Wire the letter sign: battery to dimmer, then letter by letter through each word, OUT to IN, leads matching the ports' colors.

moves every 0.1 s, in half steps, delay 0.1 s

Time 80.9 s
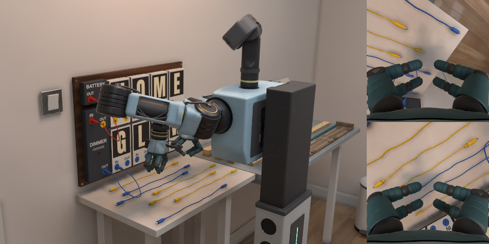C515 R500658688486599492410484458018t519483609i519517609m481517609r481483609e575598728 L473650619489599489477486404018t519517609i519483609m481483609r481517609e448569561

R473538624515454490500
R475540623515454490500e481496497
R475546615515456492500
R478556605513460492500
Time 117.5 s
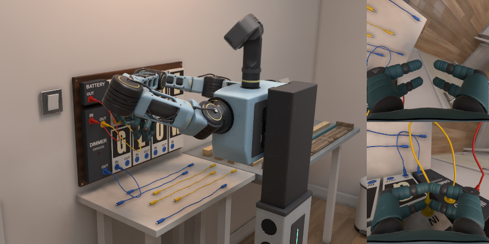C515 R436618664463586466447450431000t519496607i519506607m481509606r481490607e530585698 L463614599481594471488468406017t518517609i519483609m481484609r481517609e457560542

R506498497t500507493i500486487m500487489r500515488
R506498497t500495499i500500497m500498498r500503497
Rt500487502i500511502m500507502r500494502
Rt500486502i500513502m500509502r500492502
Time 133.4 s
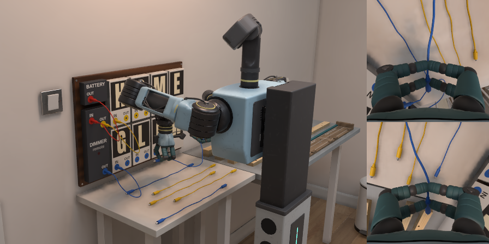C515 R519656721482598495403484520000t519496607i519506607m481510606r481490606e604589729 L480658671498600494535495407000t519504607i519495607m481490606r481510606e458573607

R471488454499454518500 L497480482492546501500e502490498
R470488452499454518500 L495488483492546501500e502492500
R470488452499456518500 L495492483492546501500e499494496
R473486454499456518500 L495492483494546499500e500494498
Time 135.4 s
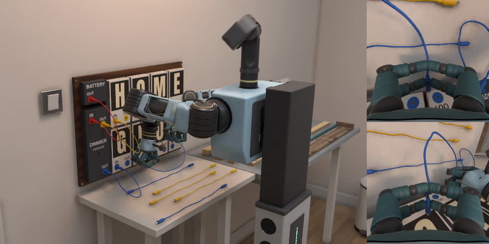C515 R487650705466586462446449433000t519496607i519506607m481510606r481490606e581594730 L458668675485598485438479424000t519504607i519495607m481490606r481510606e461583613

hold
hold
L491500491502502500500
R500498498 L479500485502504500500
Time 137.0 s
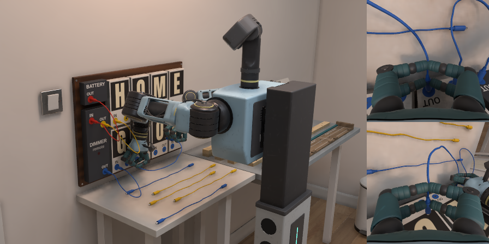C515 R487649705466586462446449433000t519496607i519506607m481510606r481490606e581594730 L447669676483598488435479427000t519504607i519495607m481490606r481510606e460585612

L480498513502500502500
hold
L489500506m500519482
hold
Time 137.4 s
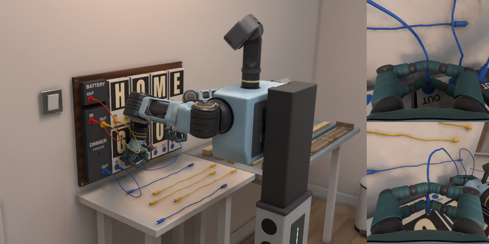C515 R487649705466586462446449433000t519496607i519506607m481510606r481490606e581594730 L446669677482598489435480427000t519504606i519495607m481491606r481510606e460586612

hold
hold
L496498501
L503498495t500488489m500519483
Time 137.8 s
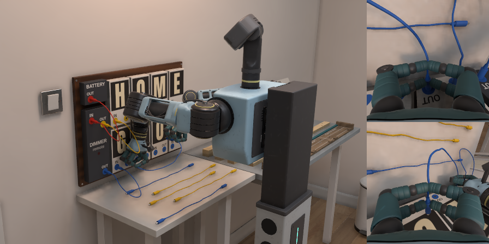C515 R487650705466586462446449433000t519496607i519506607m481510606r481490606e581594730 L446669677482598489435480427000t519504607i519495607m481491606r481510606e460586612

L503498495t500493493i500513487m500514488r500486488
L503498495t500504500i500499498m500502498r500497498
Lt500513502i500489502m500493502r500507502
Lt500514503i500486503m500491503r500508503
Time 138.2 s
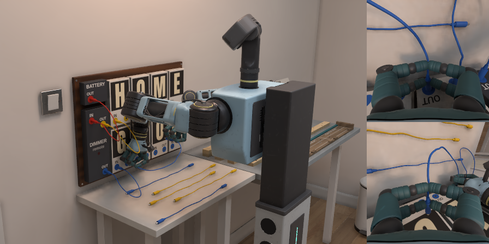C515 R486650706466586462445449433000t519496607i519506607m481510606r481490606e581594730 L446669676482598489435480427000t519508607i519493606m481489607r481512607e459585612

Lt500513503i500486503m500491503r500508503
Lt500505501i500493502m500495502r500505502
Lt500501500i500498500r500501500
Lt500505500i500495500m500494500r500506500
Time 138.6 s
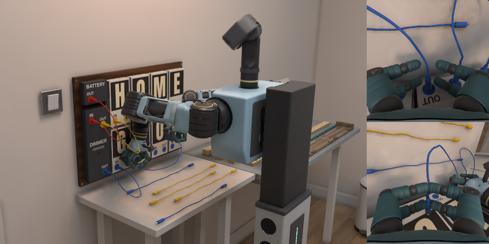C515 R486650705466586462446449433000t519496607i519506607m481510606r481490606e581594730 L447669676482598489435480427022t519519609i519481609m481481609r481519610e459585612

L502492498t500505500
L504482499t500504500
L512464498e503474504
L523450492500498500500e497466492
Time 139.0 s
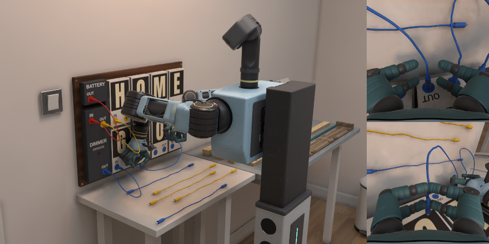C515 R486650705466586462446449433000t519496607i519506607m481510606r481490606e581594730 L447666677482598489435480427031t519524609i519477609m481476609r481524610e459583611

L549444466500494500500e486452474
L574444440502486500500e477444453
L590448417502482500500e475442445
R499502494 L597450410502478498500t500495500i500505500m500505500r500496500e479444443
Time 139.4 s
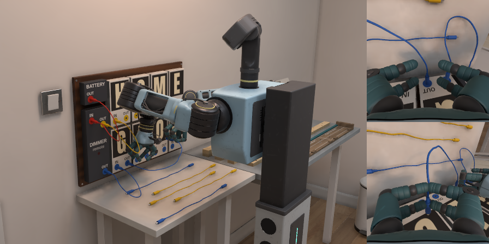C515 R487650705466586462446449433000t519496607i519506607m481510606r481490606e581594730 L458657669482598489440480423032t519524609i519476609m481476609r481524610e456574605

R485514484 L599458406502476498500e484452448
R471528472502500500500 L598468402504472497500t500495500i500505500m500505500r500495500e486460448
R452546455 L591482395504468497500t500499499i500501499m500501499r500499499e488470451
R441558444 L582490388503466495500t500496497i500506496m500506496r500493496e488476447
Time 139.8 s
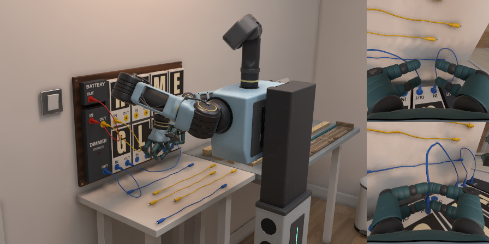C515 R482654702467586462445450433000t519496607i519506607m481510606r481490606e576596729 L475651653484598490452483414022t519519609i519481609m481480609r481520610e453566595

R433564435 L561496383501466496500t500498500i500502500m500503500r500497500
R431566434 L542498378502466498500t500496498i500506497m500506497r500494497
R436562437 L520500383502470498500t500494497i500510495m500510495r500490495
R443556444 L508500394502474498500t500501501i500499501m500499501r500500501
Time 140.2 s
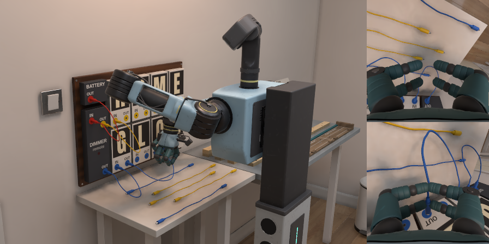C515 R471666691467587462445450433000t519496607i519506607m481510606r481490606e563602724 L483650633487599489470486406012t519515607i519486606m481486606r481514607e451563583

R464536461 L501500429
R483518480 L500500464i500494504
Lm500497502
L502500498498498500500
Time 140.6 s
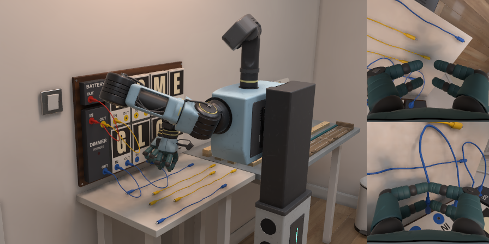C515 R466670686467587463445450433000t519496607i519506607m481510606r481490606e558605720 L483650624489599489476487404017t519517609i519484609m481483608r481516609e449563574

L502500500
hold
hold
hold
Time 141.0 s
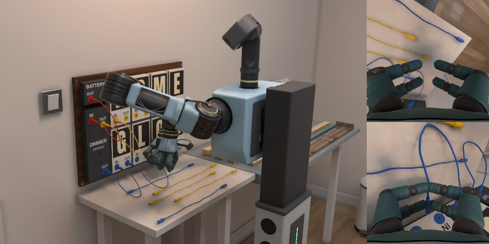C515 R466670686466587463445450433000t519496607i519506607m481510606r481490606e558605721 L483651624489599488477486404018t519517609i519483609m481483609r481516609e449563574

hold
L504500501
R504498499
hold
hold
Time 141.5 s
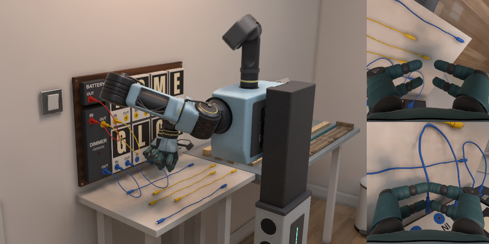C515 R466670686466587463445450433000t519496607i519506607m481510606r481490606e558604721 L483651624489599488477486404018t519517609i519483609m481483609r481516609e449563575

R502498500
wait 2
R491496491
R481492483
R470490478
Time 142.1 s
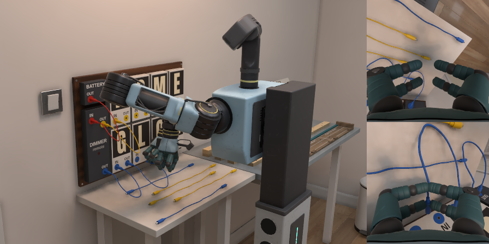C515 R465670686466586463445450433000t519496607i519506607m481510606r481490606e556605720 L483651624489599488477486404018t519517609i519483609m481483609r481516609e449563575

R469490483502498500500e463490482
R470492492e469492483
R478494499
R483496505500500500500
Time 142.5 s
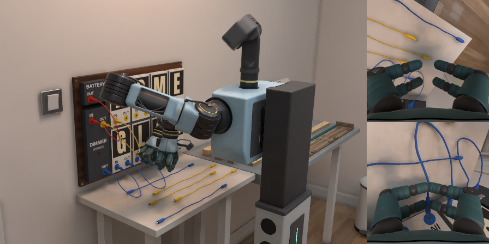C515 R459669684467587463446451432000t519496607i519506607m481510606r481490606e551603717 L483651624489599488477486404018t519517609i519483609m481483609r481516609e449563575

R487498508
R488498512500502502500
R488498512
R488498512503502504500
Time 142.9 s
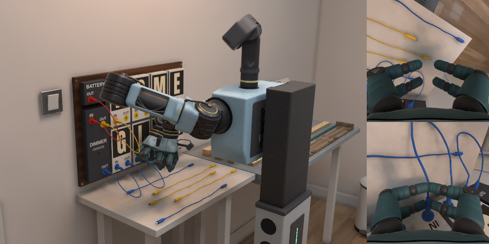C515 R457669685467587463446450432000t519496607i519506607m481510606r481490606e549604716 L483651624489599488477486404018t519517609i519483609m481483609r481516609e449563575

R486498514503504504500
R484498517505504503500
R481498519
hold
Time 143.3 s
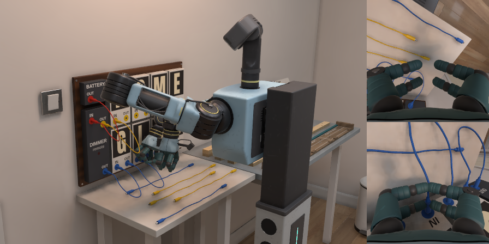C515 R455668687465587465445451432000t519496607i519506607m481510606r481490606e548604715 L484650624489599489477486404018t519517609i519483609m481483609r481516609e449563575

R488500512500500502500
hold
hold
hold
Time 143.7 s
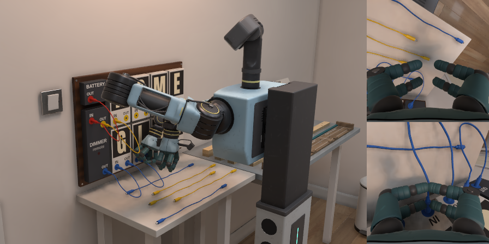C515 R455669687464587466446450432000t519496607i519506607m481510606r481490606e548604715 L484650624489599488477486404018t519517609i519483609m481483609r481516609e449563575

R497498505
R504498497
R506498497t500507492i500487487m500486488r500514488
Rt500496499i500500497m500498498r500502498
Rt500488502i500511502m500507503r500493503
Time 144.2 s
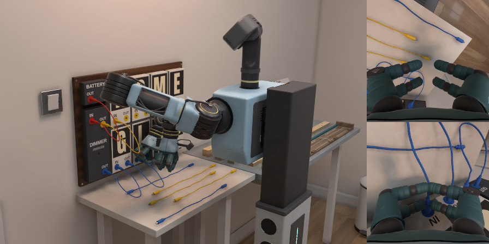C515 R455669687463587466446450432000t519495607i519506607m481510606r481490606e549604716 L483651625489599488477486404018t519517609i519483609m481483609r481516609e449563575

Rt500486503i500513503m500508503r500492503
Rt500487503i500514503m500509503r500492503
R502500498t500495501i500507501m500505501
Ri500502500m500502500r500498500
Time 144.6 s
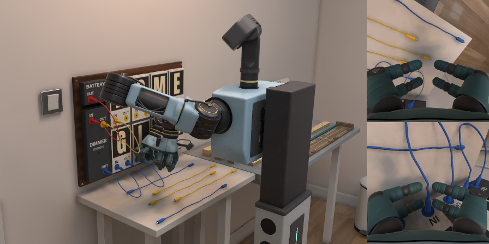C515 R455668687464587466446450432021t519481609i519518609m481518609r481482609e549604716 L483651624489599488477486404018t519517609i519483609m481483609r481516609e449563575

R504498499t500496500i500505500m500506500r500494500
R506492501m500505500
R511484504
R519470507
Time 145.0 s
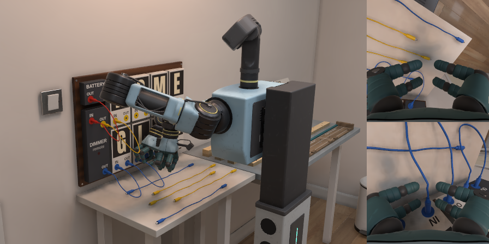C515 R455668687464587466446450432029t519477609i519522609m481523609r481477609e550603716 L483651624489599488477486404018t519517609i519483609m481483609r481516609e449563575

R531458507500502498500t500505500i500495500m500495500r500505500
R549460503499514494500i500495500e539468532
R568470495498528488500t500505500i500495500
R580478492500538484500t500502499i500497499m500497499r500503499
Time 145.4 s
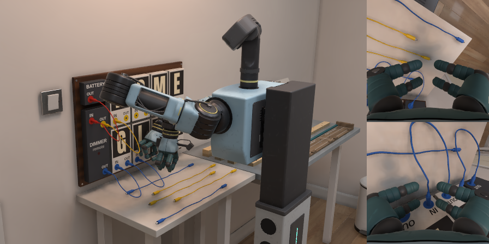C515 R461662688464587467442451435023t519481609i519520609m481520609r481480609e556599721 L483651624489599488477486404018t519517609i519483609m481483609r481516609e449563575

R584482491500544484500t500506496i500491495m500491495r500509495
R583484489499544482500t500502499i500497498m500496498r500504498
R584484491499544482500t500505498i500493496m500493496r500508496
R582488495499544482500t500498502i500503502m500503502r500497502
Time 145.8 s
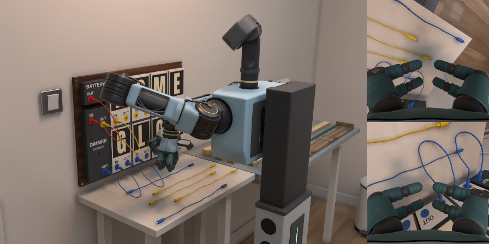C515 R475659687465591476423458452013t519485607i519514606m481514607r481486607e566594727 L483651624489599488477486404018t519517609i519483609m481483609r481516609e449563575

R579492502499544482500i500503503
R577498512499544482500
R574502523499544482500
R572510535499544482500m500501501r500499501e546488509
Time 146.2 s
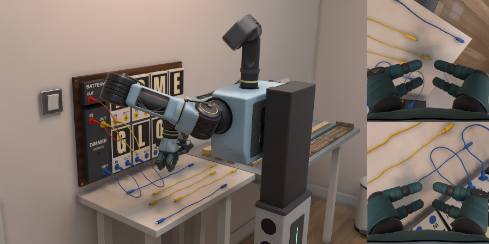C515 R489658688469594485410466474017t519483609i519516609m481516608r481484608e575592729 L483651624489599488477486404018t519517609i519483609m481483609r481516609e449563575

R571514542499546480500
R568516546499546480500
R568516546499544482500
R568518546499544482500
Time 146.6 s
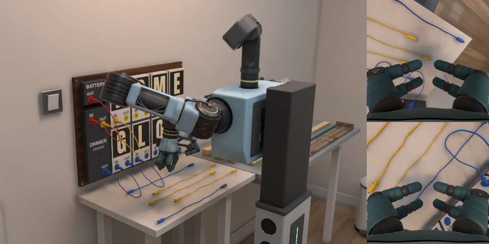C515 R501660696476597492403476500017t519483609i519517609m481517609r481483609e584590730 L483651624489599488477486404018t519517609i519483609m481483609r481516609e449563575

R568518546499544482500
R568518548499544482500
R568518548501544482500
R568518548501544482500
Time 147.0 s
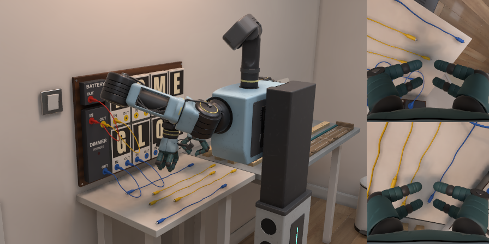C515 R512663705485599496405486526017t519483609i519517609m481517609r481483609e592591730 L483651624489599488477486404018t519517609i519483609m481483609r481516609e449563575

R566520548501544482500
R564530547501542484500
R559542543500538484500e526504496
R550556535500532486500e514506498
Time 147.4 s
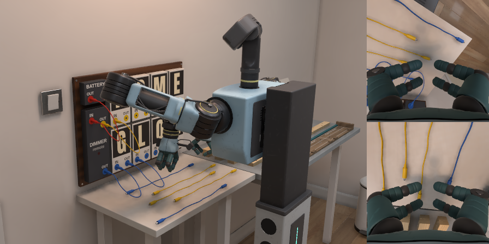C515 R524668713494600499414495550017t519483609i519517609m481517609r481483609e599591730 L483651624489599488477486404018t519517609i519483609m481483609r481516609e449563575

R539560528500526490500
R523546517501516494500
hold
R504506499
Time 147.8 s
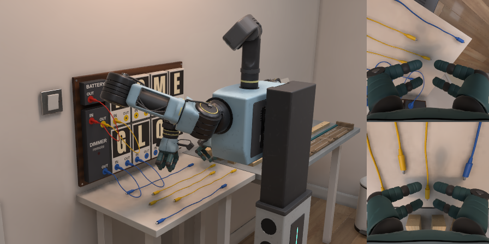C515 R530677718500600499422501562017t519483609i519517609m481517609r481483609e600593729 L483651624489599488477486404018t519517609i519483609m481483609r481516609e449563575

hold
hold
hold
hold
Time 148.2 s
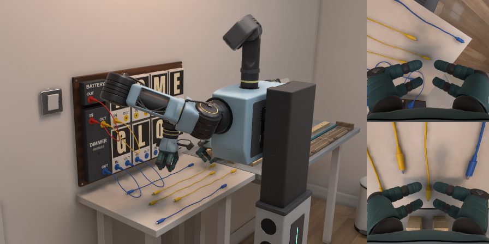C515 R530677718500600499422500562017t519483609i519517609m481517609r481483609e600593729 L483651624489599488477486404018t519517609i519483609m481483609r481516609e449563575

hold
R500498498
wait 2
R495508495502502500500
R493518491
R495526491
R497528494
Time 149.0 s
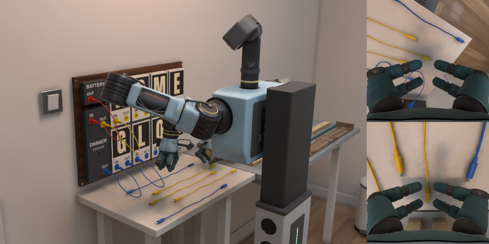C515 R529680717500600500422500563017t519483609i519517609m481517609r481483609e598594730 L483651624489599488477486404018t519517609i519483609m481483609r481516609e449563575

R501528496
R502528498
R502526498
R500522498
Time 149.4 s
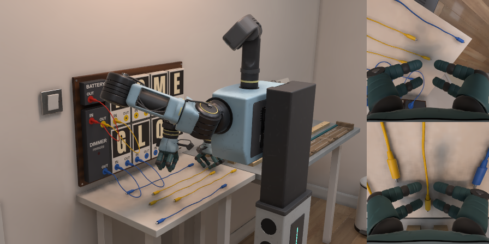C515 R529685717500600500422500563017t519483609i519517609m481517609r481483609e596596730 L483651624489599488477486404018t519517609i519483609m481483609r481516609e449563575

R500514498
Rt500504500i500496500m500495500r500505500
R502510500t500504501i500496501m500496501
R502510500t500504501i500496501m500496501
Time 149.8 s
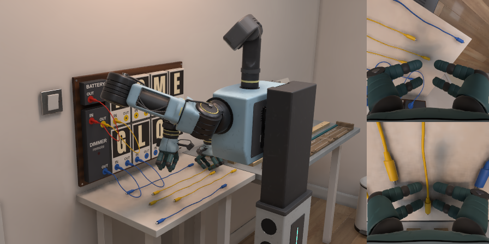C515 R529686717500600500422500563012t519486608i519514608m481514608r481486608e596596729 L483651624489599488477486404018t519517609i519483609m481483609r481516609e449563575

Rt500504501i500496501m500496501r500504501
Rt500504501i500496501m500501501r500499501
Rt500504501i500496501
Rt500504501i500496501
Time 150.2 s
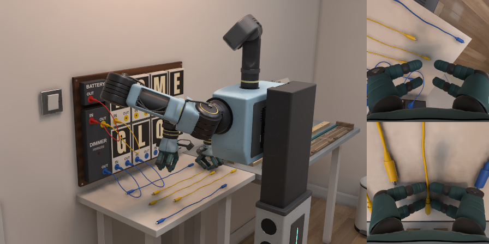C515 R529686717500600500422500563002t519491608i519509608m481512608r481488608e596596729 L483651624489599488477486404018t519517609i519483609m481483609r481516609e449563575

Rt500504501i500496501
hold
Rt500504501i500496501
Rt500499501i500501501
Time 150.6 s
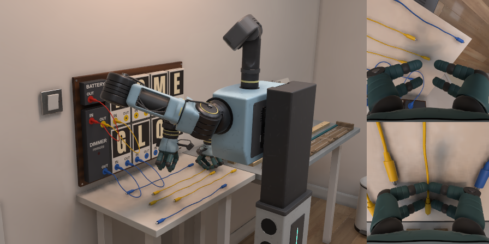C515 R529686717500600500422500563000t519494608i519508608m481513608r481487608e596596729 L483651624489599488477486404018t519517609i519483609m481483609r481516609e449563575

Rt500505496i500491494m500491495r500509495
Rt500510490i500483485m500483486r500517486
Rt500514486i500479478m500478479r500522479
R502506500t500514488i500480480m500480481r500520481
R502496500m500481482r500519482
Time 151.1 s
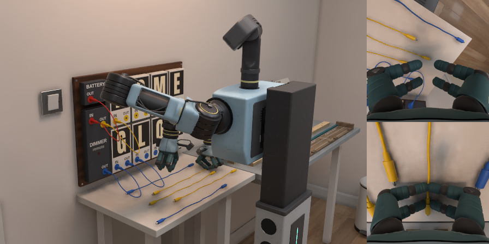C515 R529686717500600500422500563000t519494607i519506607m481510606r481490606e596597729 L483651624489599488477486404018t519517609i519483609m481483609r481516609e449563575

R502484500
R502468500
R502456498
R501466496
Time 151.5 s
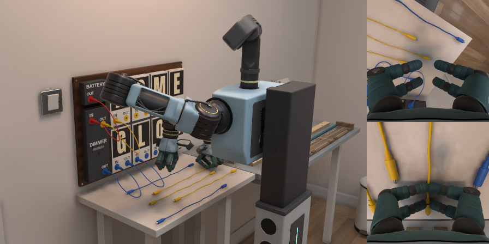C515 R529683717500600500422500563000t519495607i519507607m481510606r481490606e598595729 L483651625489599488477486404018t519517609i519483609m481483609r481516609e449563575

R502480498
hold
R500498500
hold
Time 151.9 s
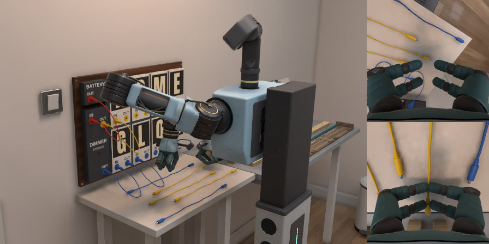C515 R529680717500600500422500563000t519495607i519507607m481510606r481490606e598594729 L483651624489599488477486404018t519517609i519483609m481483609r481516609e449563575

hold
hold
R511482494500504500500 L509506509502492500500
R521462491500508500500 L518512524504482499500e501504534
R534440487500510500500 L526520538506472499500e504506554
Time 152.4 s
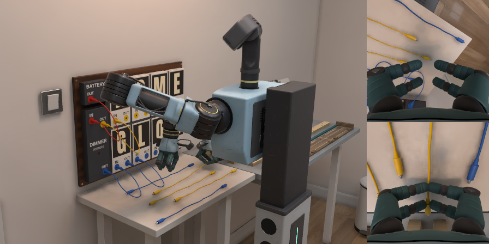C515 R530678717500600500423500564000t519495607i519507607m481510606r481490606e600594729 L484651625489599489479486403018t519517609i519483609m481483609r481516609e449564577

R545426487500512500500 L532524550506464497500e508510564
R553420490500514500500 L535528557508458497500
R558422495500514500500 L538528561510456496500
R561434501500514500500 L538528563510454498500
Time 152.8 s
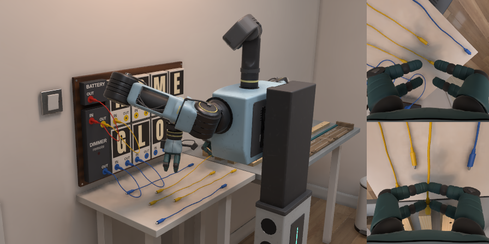C515 R537666715499600500428499569000t519495607i519507607m481510606r481490606e612589726 L489656634492599490501490401018t519517609i519483609m481483609r481516609e451566589

R557448505500510498500 L538530561510454498500
R541468506500508498500 L538530561510454496500
R521484503500504498500 L534532562510454496500
L524536563510456496500
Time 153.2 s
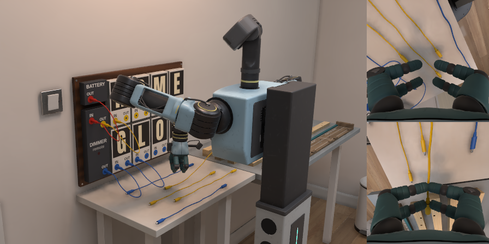C515 R546658716499600500432499574000t519495607i519507607m481510606r481490606e621588722 L496661646496600493528494404018t519517609i519483609m481483609r481516609e454571600

L510542561510456498500e517532544
L491550560510456498500e513534534
L474556557510456498500e510540527
L461560551510458498500e504542516
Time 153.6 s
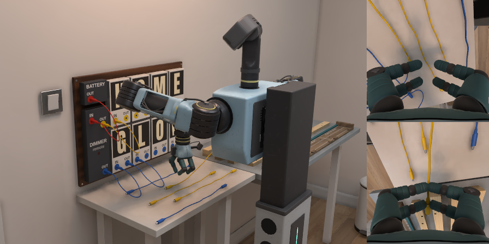C515 R546658717500600500432500574000t519495607i519507607m481510606r481490606e621588722 L497668657499600496552497415018t519517609i519483609m481483609r481516609e456577607

L456556541508464499500
L466540526506476499500
hold
R502498498
